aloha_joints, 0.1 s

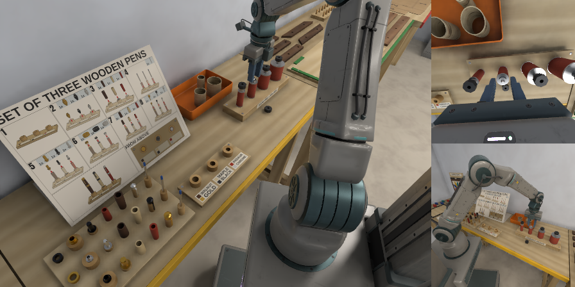R joints 86 35 23 92 -16 56 -32, 249 -513 979, 0 -1 -100, -44 -90 1, 32. Torso joints 524. Base. Camera 217 312 1495, 12 -67 -73, -97 -23 5
[1.499, 0.604, 0.401, 1.613, -0.272, 0.972, -0.554, 0.29, 0.524, 0.000, 0.000, 0.000]

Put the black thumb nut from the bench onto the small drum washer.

[1.545, 0.555, 0.404, 1.671, -0.256, 0.961, -0.594, 0.35, 0.524, 0.000, 0.000, 0.000]
